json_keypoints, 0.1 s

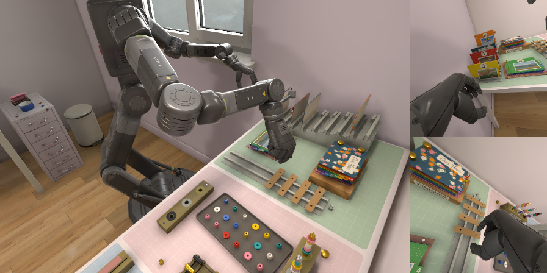R 373 -505 104, -14 16 -98, 25 -95 -19, 18, tips 15 24 124, 15 70 125, 6 43 74, -10 40 66, -21 39 59. L 491 -41 116, -6 -37 -93, -80 58 -18, 31, tips 15 -24 124, 21 -70 125, 4 -69 125, -12 -70 122, -28 -72 109. Base. Camera 1 -998 644, 21 77 -60, 95 -31 -7
{"right": {"points": [389.5, -524.5, 221.6, 368.5, -487.2, 107.9, 377.9, -522.9, 100.7], "thumb": [14.8, 23.9, 123.8], "index": [14.9, 69.9, 125.2], "middle": [5.8, 43.2, 74.1], "ring": [-9.9, 40.1, 66.0], "little": [-21.3, 38.6, 59.3]}, "left": {"points": [499.2, 3.7, 227.0, 471.1, -26.2, 111.3, 511.8, -55.6, 120.3], "thumb": [15.2, -23.7, 123.9], "index": [20.9, -69.9, 125.4], "middle": [4.2, -69.5, 125.1], "ring": [-12.5, -70.3, 121.6], "little": [-27.6, -72.4, 109.0]}, "base": [0.0, 0.0, 0.000]}

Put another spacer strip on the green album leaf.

{"right": {"points": [388.4, -514.8, 223.4, 363.8, -499.6, 105.4, 379.1, -534.0, 103.8], "thumb": [14.9, 23.8, 123.9], "index": [14.7, 69.7, 125.1], "middle": [5.7, 43.3, 74.3], "ring": [-9.9, 40.0, 66.0], "little": [-20.6, 38.8, 58.9]}, "left": {"points": [499.0, 3.6, 227.1, 470.9, -26.2, 111.5, 511.6, -55.7, 120.4], "index": [20.9, -70.3, 125.1], "middle": [4.2, -69.9, 125.4], "little": [-27.5, -72.3, 109.0]}, "base": [-0.1, 0.0, 0.000]}
